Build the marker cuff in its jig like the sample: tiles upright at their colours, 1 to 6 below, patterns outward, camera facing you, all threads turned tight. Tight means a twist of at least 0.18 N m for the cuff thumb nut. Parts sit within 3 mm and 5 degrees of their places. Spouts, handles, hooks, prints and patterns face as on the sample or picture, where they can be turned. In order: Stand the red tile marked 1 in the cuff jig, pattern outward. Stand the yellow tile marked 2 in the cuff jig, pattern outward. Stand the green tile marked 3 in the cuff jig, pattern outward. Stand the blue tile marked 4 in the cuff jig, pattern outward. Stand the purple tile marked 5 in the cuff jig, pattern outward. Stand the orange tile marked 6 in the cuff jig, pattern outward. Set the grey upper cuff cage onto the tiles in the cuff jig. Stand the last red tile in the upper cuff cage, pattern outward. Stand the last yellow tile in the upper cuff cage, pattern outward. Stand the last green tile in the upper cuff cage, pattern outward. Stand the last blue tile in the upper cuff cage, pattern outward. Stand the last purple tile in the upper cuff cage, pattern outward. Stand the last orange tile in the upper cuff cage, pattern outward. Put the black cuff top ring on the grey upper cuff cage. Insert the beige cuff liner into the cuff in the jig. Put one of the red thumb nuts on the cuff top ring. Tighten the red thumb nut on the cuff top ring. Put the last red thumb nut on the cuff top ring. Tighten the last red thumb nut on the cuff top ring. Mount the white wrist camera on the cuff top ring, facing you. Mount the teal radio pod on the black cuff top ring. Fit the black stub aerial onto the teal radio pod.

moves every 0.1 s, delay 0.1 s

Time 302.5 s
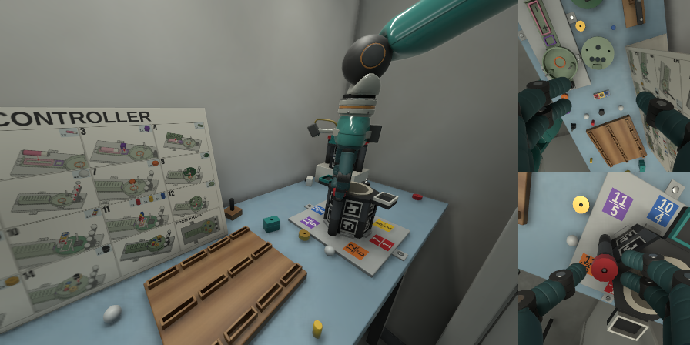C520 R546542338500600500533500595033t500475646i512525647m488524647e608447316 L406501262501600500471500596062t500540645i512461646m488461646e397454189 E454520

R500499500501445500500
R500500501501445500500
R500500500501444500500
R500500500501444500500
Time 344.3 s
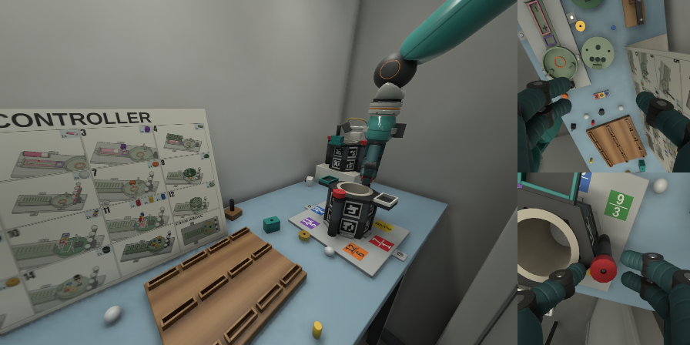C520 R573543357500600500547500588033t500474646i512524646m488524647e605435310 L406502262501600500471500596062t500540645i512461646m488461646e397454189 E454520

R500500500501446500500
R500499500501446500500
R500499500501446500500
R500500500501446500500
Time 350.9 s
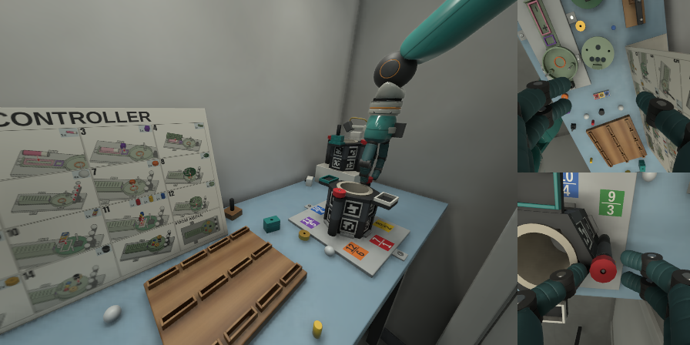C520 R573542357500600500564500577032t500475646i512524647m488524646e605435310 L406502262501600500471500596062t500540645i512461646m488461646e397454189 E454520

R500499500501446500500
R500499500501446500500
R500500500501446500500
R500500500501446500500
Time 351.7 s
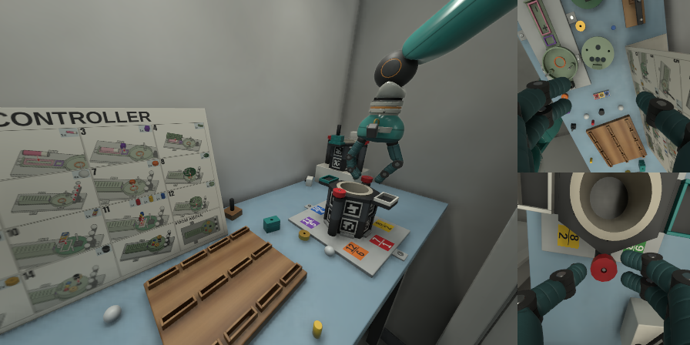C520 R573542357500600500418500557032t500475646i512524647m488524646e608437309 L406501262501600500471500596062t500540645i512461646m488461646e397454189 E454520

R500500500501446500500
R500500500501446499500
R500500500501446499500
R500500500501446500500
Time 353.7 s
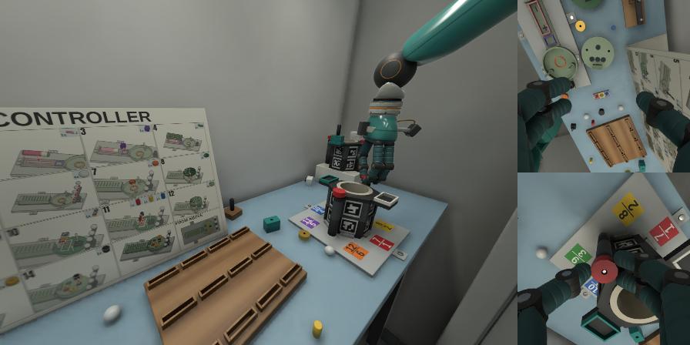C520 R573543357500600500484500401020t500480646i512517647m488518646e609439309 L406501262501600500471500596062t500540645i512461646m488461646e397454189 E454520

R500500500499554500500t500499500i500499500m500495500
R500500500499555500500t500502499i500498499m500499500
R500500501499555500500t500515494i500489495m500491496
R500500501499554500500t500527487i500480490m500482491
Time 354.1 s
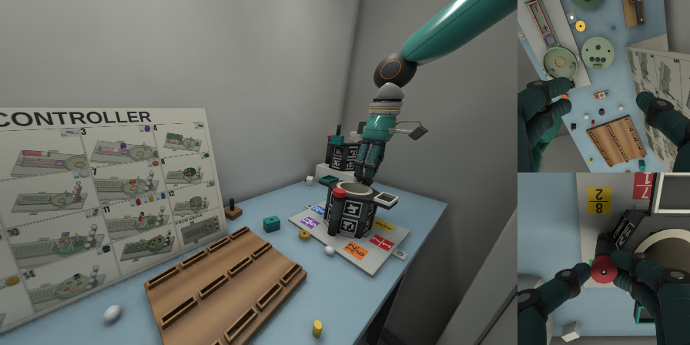C520 R573543357500600500417500444018t500480646i512514647m488516647e609438309 L406501262501600500471500596062t500540645i512461646m488461646e397454189 E454520

R500500501499554500500t500533481i500473486m500475487
R499499501499555500500t500532482i500474487m500476488
R499499501499555500500
R499499501500554500500t500531483
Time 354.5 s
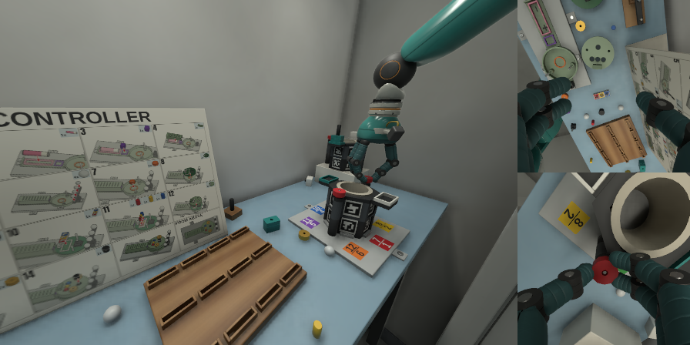C520 R573543356500600499403500524013t500483644i512513646m488514646e608438310 L406501262501600500471500596062t500540645i512461646m488461646e397454189 E454520

R500499501500554500500
R500499501499555500500
R500499501499555500500
R500499501499554500500e500500500
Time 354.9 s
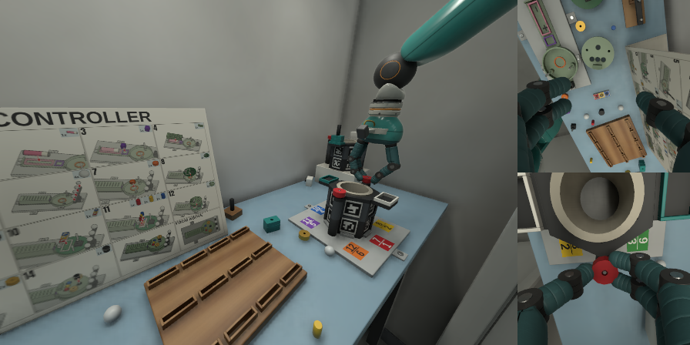C520 R573543356500600500452500588013t500483644i512513646m488514645e607437310 L406501262501600500471500596062t500540645i512461646m488461646e397454189 E454520

R500499501499554500500
R500499501499554500500
R501499501499555500500
R501499501499555500500
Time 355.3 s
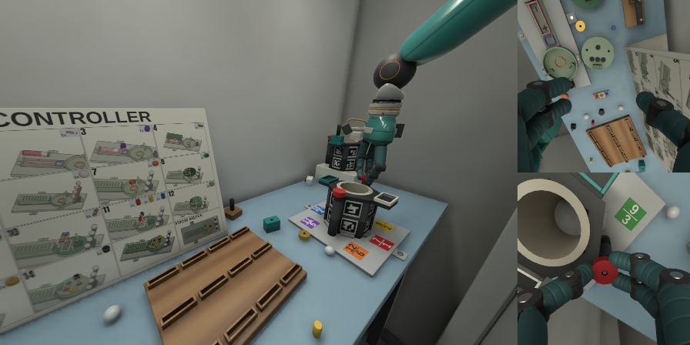C520 R572543356500600500532500595013t500483644i512513646m488514645e606436310 L406501262501600500471500596062t500540645i512461646m488461646e397454189 E454520

R501499501499554500500
R501499501499554500500
R501499500499555500500
R501499500499555500500
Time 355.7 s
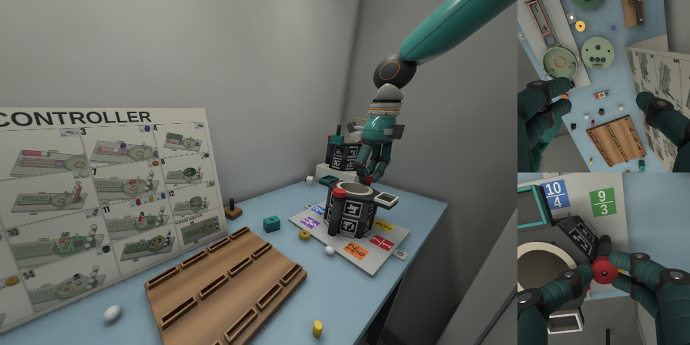C520 R572543357500600500591500541013t500483644i512513646m488514645e605435310 L406501262501600500471500596062t500540645i512461646m488461646e397454189 E454520

R501499500499554500500
R501499500499550500500
R501499500499532500500
hold
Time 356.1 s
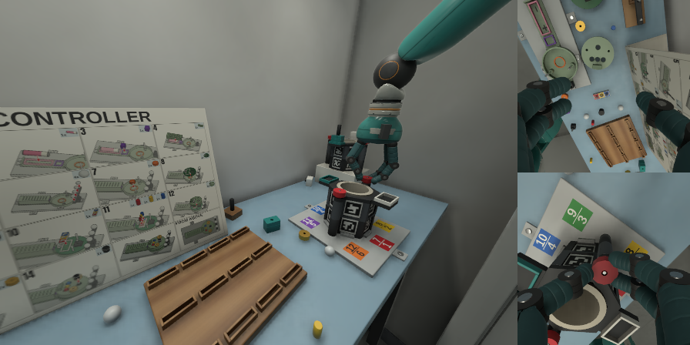C520 R572543357500600500594500467013t500483644i512513646m488514645e602433311 L406501262501600500471500596062t500540645i512461646m488461646e397454189 E454520

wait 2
Rt500517493i500487495m500488495
R501499499500498500500t500501500i500499500m500499500
R501499499500495500500t500499500i500501500m500501500
R500499500500490500500t500498500i500503500m500503500
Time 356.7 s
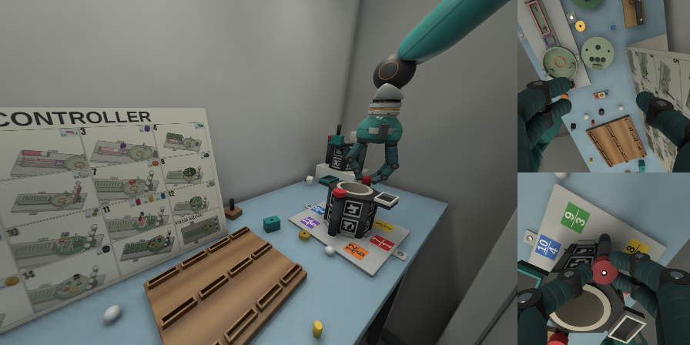C520 R573543357500600500593500463015t500482645i512513646m488514646e602433311 L406501262501600500471500596062t500540645i512461646m488461646e397454189 E454520

R500499500500477500500t500498499i500504500m500504500
R500499500501464500500t500495499i500509500m500507500
R500500499501455501500t500494500m500507501
R500500499500449500500i500506500
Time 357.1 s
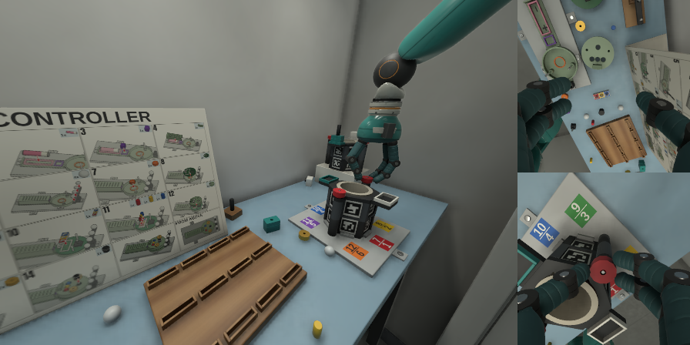C520 R573542357500600500600500496023t500478645i512518646m488519646e603434310 L406501262501600500471500596062t500540645i512461646m488461646e397454189 E454520

R500499500501446500500t500499500
R500499500501445500500t500501500
R500500500501446500500
R500500500501446500500
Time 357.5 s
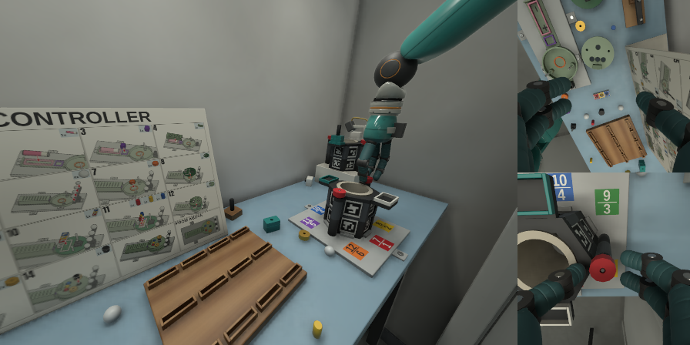C520 R573542357500600500572500569032t500474645i512524647m488524647e605435310 L406502262501600500471500596062t500540645i512461646m488461646e397454189 E454520

R500499500501446500500
R500499500501445500500
R500500500501445500500
R500500500501446500500
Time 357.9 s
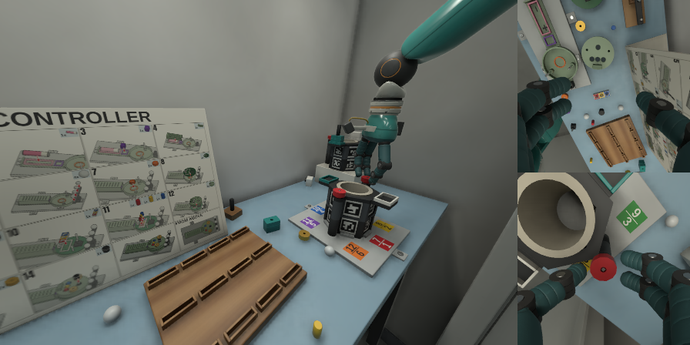C520 R573542357500600500497500600032t500475645i512524647m488524647e606436309 L406502262501600500471500596062t500540645i512461646m488461646e397454189 E454520

R500500500501446500500
R500500500501446500500
R500500500501446500500
R500500500501445500500
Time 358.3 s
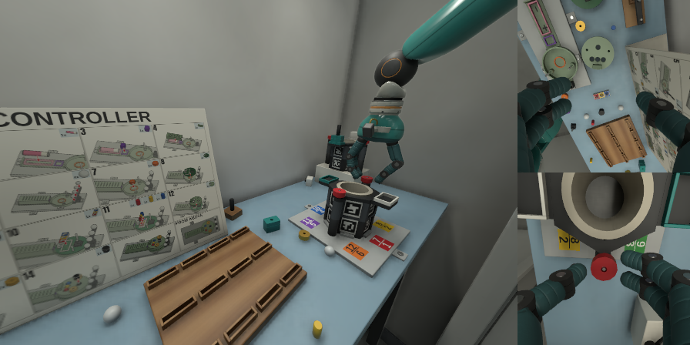C520 R573542357500600500425500566032t500475645i512524647m488524647e608437309 L406501262501600500471500596062t500540645i512461646m488461646e397454189 E454520

R500500500501445500500
R500500500501446500500
R500500500501446500500
R500500500501446500500
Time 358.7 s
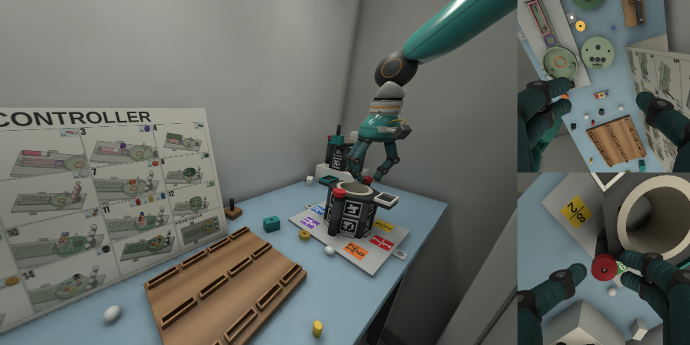C520 R573542357500600500401500489032t500475645i512524647m488524647e608438309 L406501262501600500471500596062t500540645i512461646m488461646e397454189 E454520

R500500500501446499500
R500500500501445500500
R499500500501445500500
R500500500502446500500
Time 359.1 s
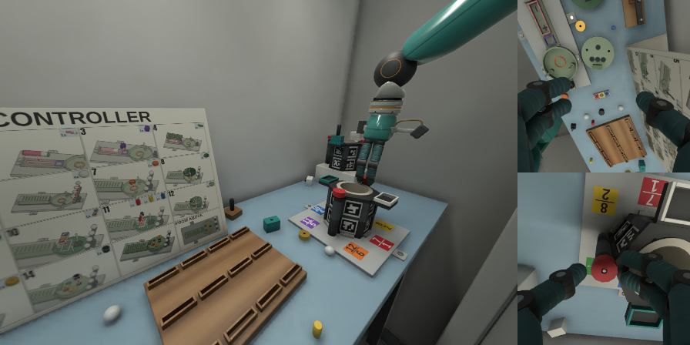C520 R573542357500600500442500419032t500475645i512524647m488524647e609439309 L406501262501600500471500596062t500540645i512461646m488461646e397454189 E454520

R500500500501446500500
R500499500501449500500
R500500500501468500500
hold
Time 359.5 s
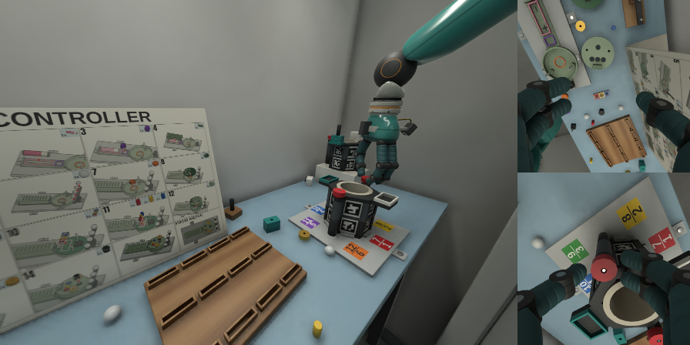C520 R573542357500600500518500402032t500475645i512524647m488524647e610439309 L406501262501600500471500596062t500540645i512461646m488461646e397454189 E454520

hold
hold
R500500500500504500500t500504501i500495500m500495500
R500501500499510500500
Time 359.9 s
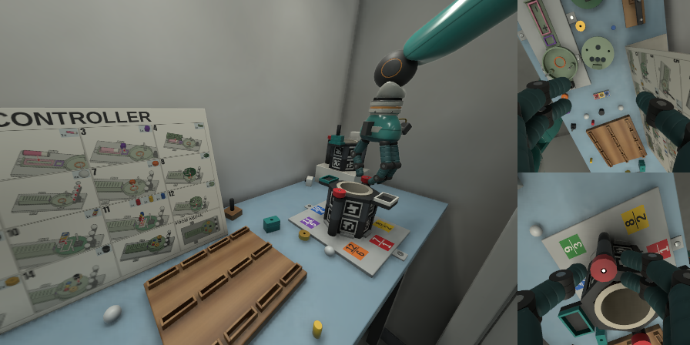C520 R573542357500600500527500404032t500475645i512524647m488524647e610439309 L406501262501600500471500596062t500540645i512461646m488461646e397454189 E454520

R500501500499523500500t500504500i500495500m500495500
R500501500499536500500t500506500i500495500m500495500
R500501500499545500500t500506500i500495500m500495500
R500500500499551500500t500500499i500495500m500494500
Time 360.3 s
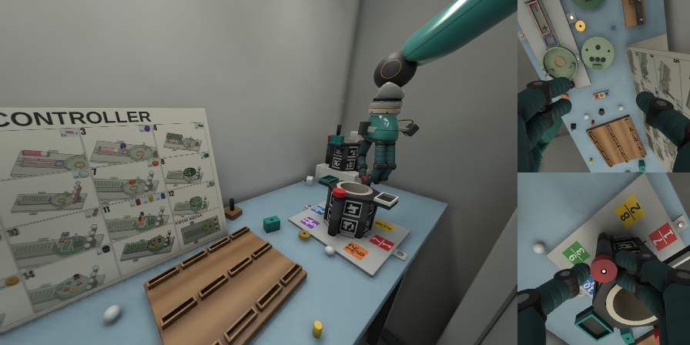C520 R573543357500600500494500400022t500479646i512518647m488518647e609439309 L406501262501600500471500596062t500540645i512461646m488461646e397454189 E454520

R500500499499554500500t500499499i500495500m500494499
R500500499499554500500t500514495i500491497m500491497
R501500501499554500500t500528488i500484493m500483492
R501500501499555500500t500536480i500477488m500476487
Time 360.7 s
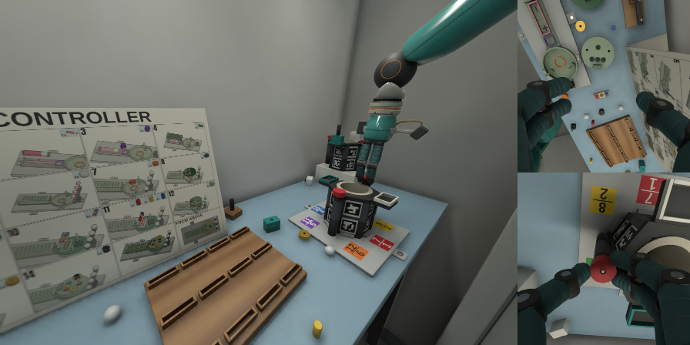C520 R572543356500600500424500435017t500480645i512514647m488514647e609438309 L406501262501600500471500596062t500540645i512461646m488461646e397454189 E454520

R500499500499555500500i500476488m500475487
R499499500499554500500t500533481i500475487m500474487
R499499500499554500500
R499499500499555500500e501500500
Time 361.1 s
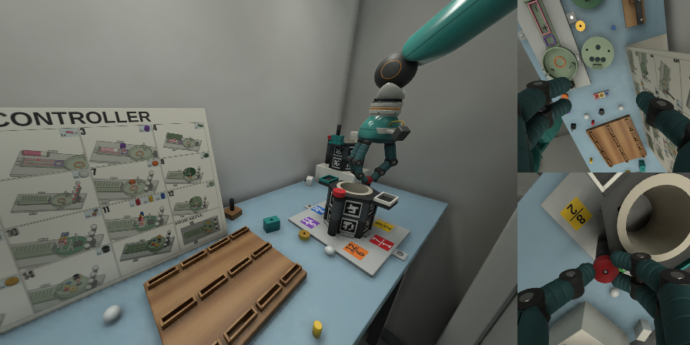C520 R572542354500600500401500513013t500484645i512514646m488514646e607437307 L404501262501600500472500596062t500540645i512461646m488461646e395453189 E454520

R499499501499555500500
R500499501499554500500
R500499501499554500500
R500499501499555500500
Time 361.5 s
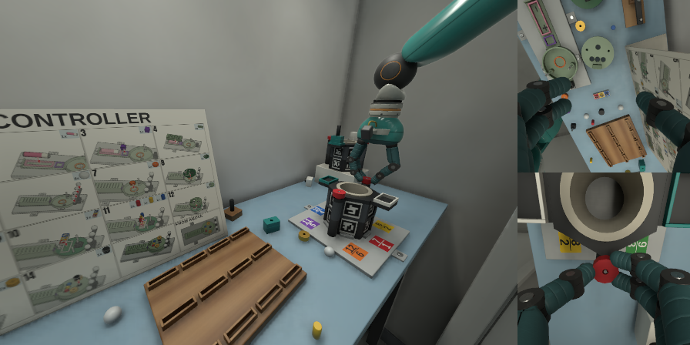C520 R573543356500600500442500581013t500484645i512514646m488514646e607438310 L406502262501600500471500596062t500540645i512461646m488461646e397454189 E454520

R500499501499555500500
R500499501499554500500
R501499501499554500500
R501499501499555500500
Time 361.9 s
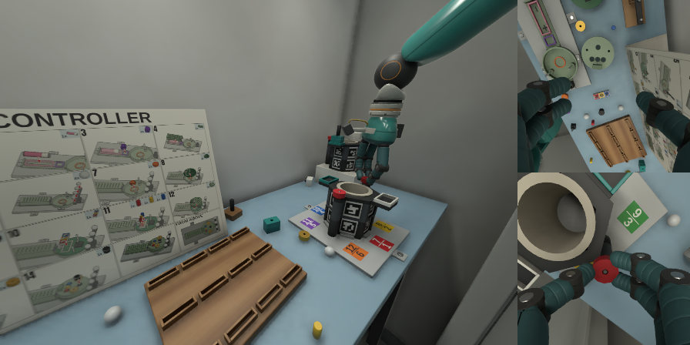C520 R572543356500600500521500598013t500484645i512514646m488514646e606437310 L406502262501600500471500596062t500540645i512461646m488461646e397454189 E454520

R501499501499555499500
R501499501498554500500
R502499501499554500500
R502499500499555500500
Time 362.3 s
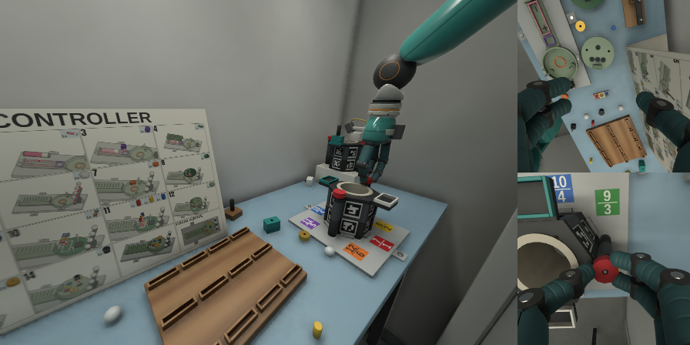C520 R572543356500600500586500551013t500484645i512514646m488514646e605436310 L406502262501600500471500596062t500540645i512461646m488461646e397454189 E454520

R502499500499555500500
R502499500499551500500
R502499500499532500500
R502499499499512500500
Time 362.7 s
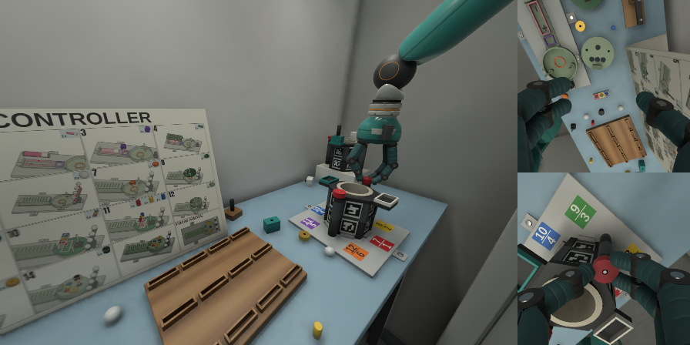C520 R572543357500600500596500473013t500484645i512513646m488514646e603434310 L406502262501600500471500596062t500540645i512461646m488461646e397454189 E454520

hold
hold
Rt500518493i500487495m500486495
R502499499500499500500t500501500i500499500m500499500
R501499499500495500500t500499500i500501500m500501500
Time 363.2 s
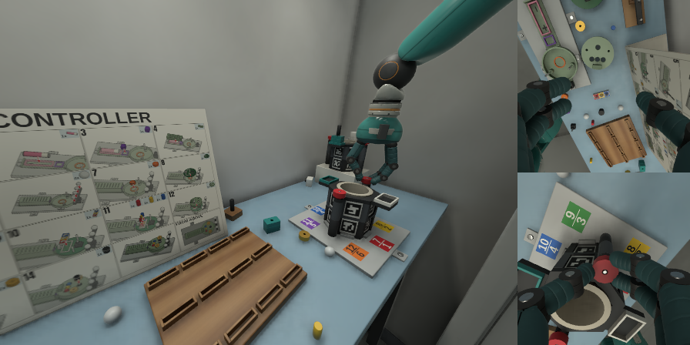C520 R572543357500600500593500464014t500483645i512513646m488514646e603434311 L406502262501600500471500596062t500540645i512461646m488461646e397454189 E454520

R501500499500490500500t500498499i500503500m500503500
R501500499501478500500t500498499i500504500m500504500
R500500500501464500500t500494499i500509500m500509500
R500499500501454500500t500494500m500507500
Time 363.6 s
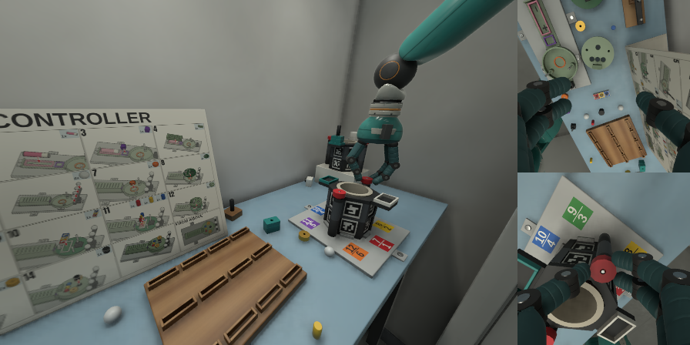C520 R573543357500600500598500482021t500479646i512516646m488517647e603434310 L406502262501600500471500596062t500540645i512461646m488461646e397454189 E454520

R500499500501447500500
R500499500501444500500t500499500
R500500500501444500500t500501500
R500500500501444500500
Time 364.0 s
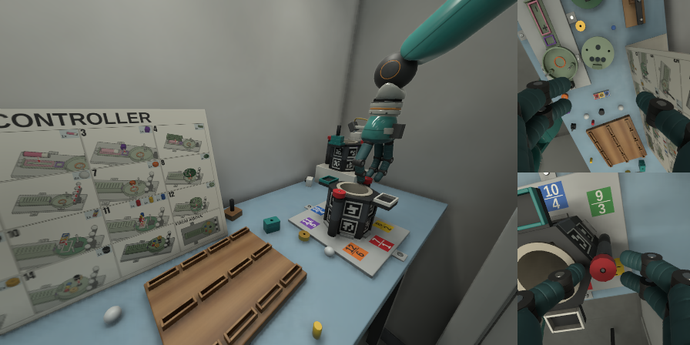C520 R573543357500600500583500556033t500474645i512524646m488524647e605435310 L406502262501600500471500596062t500540645i512461646m488461646e397454189 E454520

R500500500501444500500
R500499500501444500500
R500499500501444500500
R500500500501444500500
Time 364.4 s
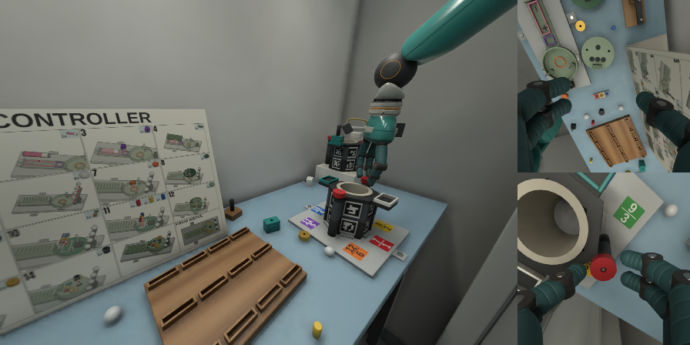C520 R573543357500600500513500599032t500475645i512524646m488524647e607437310 L406502262501600500471500596062t500540645i512461646m488461646e397454189 E454520

R500500500501448500500
R500500500501468500500
R500500500500489500500
hold
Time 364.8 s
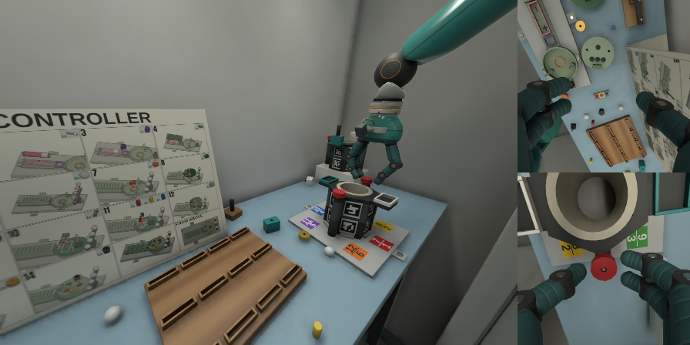C520 R573542357500600500446500584032t500475645i512524646m488524647e607437309 L406502262501600500471500596062t500540645i512461646m488461646e397454189 E454520

hold
R500500500500504500500t500504500i500496500m500495500
R500501500500510500500t500505500i500495500m500494500
R500501500500523500500
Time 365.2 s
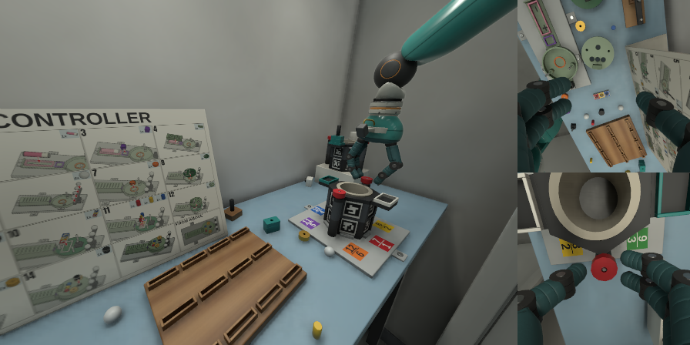C520 R573543357500600500446500584031t500476645i512523646m488523647e607437309 L406502262501600500471500596062t500540645i512461646m488461646e397454189 E454520

R500501500500536500500t500505500i500495500m500494500
R500500500499547500500t500505500i500495500m500494500
R499500500499554500500t500499500i500495500m500494500
R499500501499556500500t500501500i500499500m500498500
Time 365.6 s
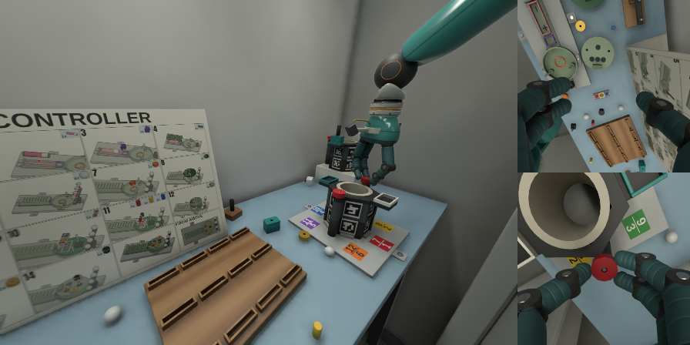C520 R573543356500600500494500600019t500480646i512517647m488516647e607437310 L406502262501600500471500596062t500540645i512461646m488461646e397454189 E454520

R500500500499557500500t500514495i500492497m500490496
R500500500499558500500t500527487i500484493m500481491
R500500500499558500500t500535480i500476488m500475487
R500500501499557500500t500533481
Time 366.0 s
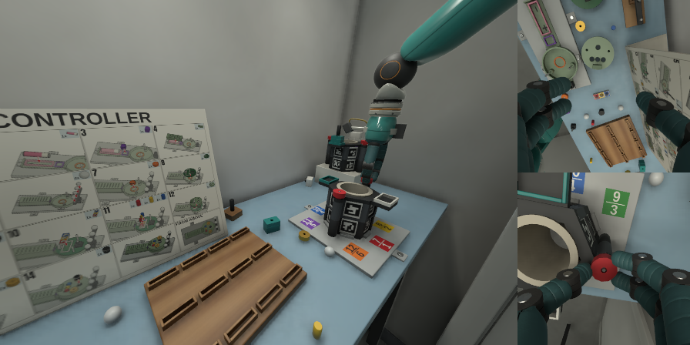C520 R573543356500600500572500569016t500481645i512515646m488514647e605436310 L406502262501600500471500596062t500540645i512461646m488461646e397454189 E454520

R502500500499557500500t500532482m500473487
R502499500499558500500i500479490m500473486
R501499499499555500500
R501500499499534500500
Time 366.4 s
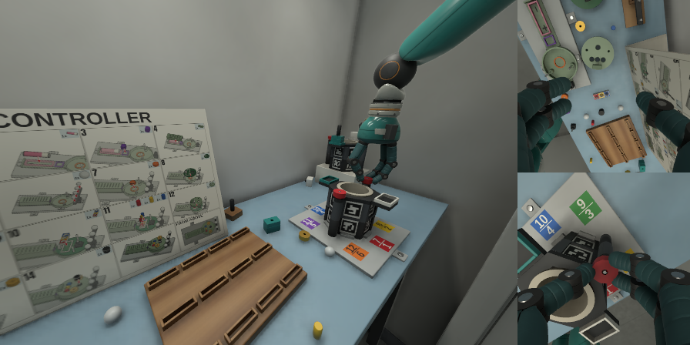C520 R572543357500600500599500490013t500483645i512512645m488515647e604434310 L406502262501600500471500596062t500540645i512461646m488461646e397454189 E454520

R500500500500489500500
hold
hold
hold
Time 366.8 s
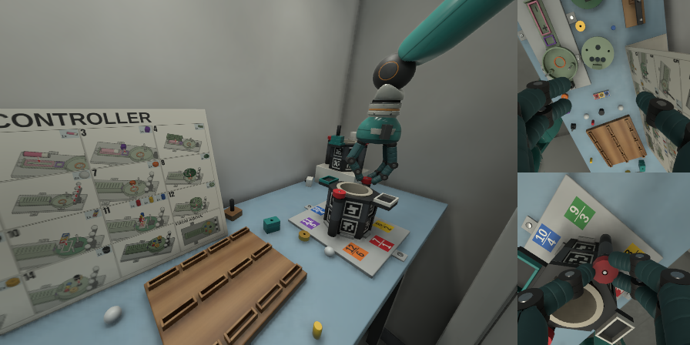C520 R572543357500600500598500480013t500483645i512512645m488515646e603434311 L406502262501600500471500596062t500540645i512461646m488461646e397454189 E454520

hold
Rt500523489i500485494m500480491
Rt500507497i500496498m500494498
Rt500499500i500501500m500501500
Rt500498500i500502500m500502500
Rt500497500i500503500m500503500
Rt500496500i500505500m500505500
R500500500t500491500i500511500m500511499
